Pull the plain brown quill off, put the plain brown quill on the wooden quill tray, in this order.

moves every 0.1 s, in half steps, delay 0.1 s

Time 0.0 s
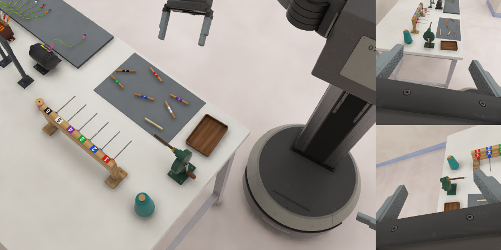C563 R502720425477547415412528539110e549714532 L606720320423537553561516577110e709731286

hold
R498506498500502496500
R492516492502508490500
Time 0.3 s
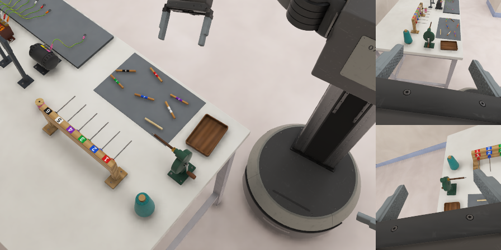C563 R502720425477547415412528539110e549714532 L606720320423537553561516577110e709731286

R486530486503514482500
R483540477503520474500
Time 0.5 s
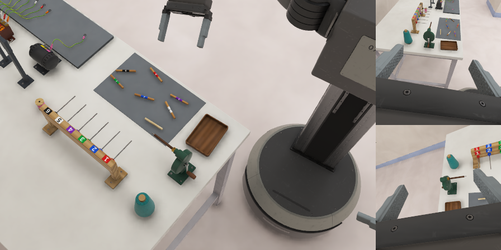C563 R501722424476548416415531542110e548714532 L606719320423537553561516577110e709731286

R483546473503522470500
R483550471503524468500
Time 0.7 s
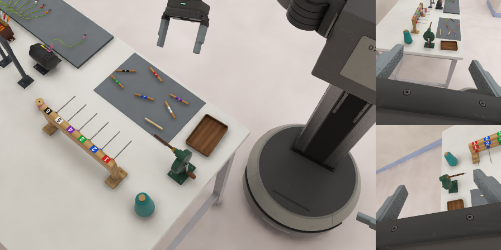C563 R499727421475552419423540549110e544711530 L606720320423537553561516577110e709731286

R487552472503526468500
R489550470503528468500
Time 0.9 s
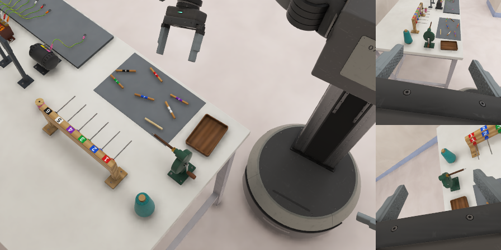C563 R497732418474556421432547556110e540710528 L605720320423537553561516577110e709731286

R489550470505528470500
R491550468505528470500
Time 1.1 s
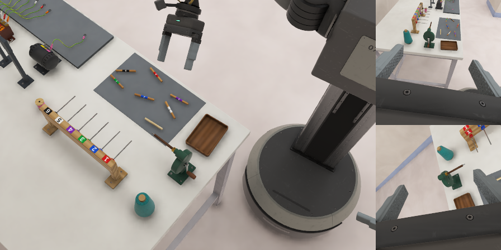C563 R497736416474559424440552561110e537709526 L606720320423537553561516577110e709731286

R493550468503530472500e447490462
R493550466503530472489e443494456
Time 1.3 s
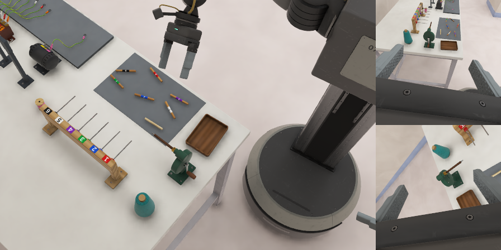C563 R496741413473563427452556567110e532707523 L606720320423537553561516577110e709731286

R493548468503530474500
R495550468503530474479
